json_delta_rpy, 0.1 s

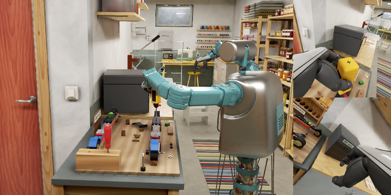R 459 -308 1218, 17 5 -98, 95 26 18, 21, tips 15 22 125, 15 72 126, 6 44 74. L 495 207 1157, -13 -75 -65, -99 15 2, 37, tips 14 -17 125, 24 -70 125, 7 -69 126. Base. Camera -410 1676 1495, 54 -82 -21, -84 -55 1

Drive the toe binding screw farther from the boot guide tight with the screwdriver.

{"left": {"position": {"x": -0.1, "y": 0.1, "z": -1.2}, "grip": 0.23}}
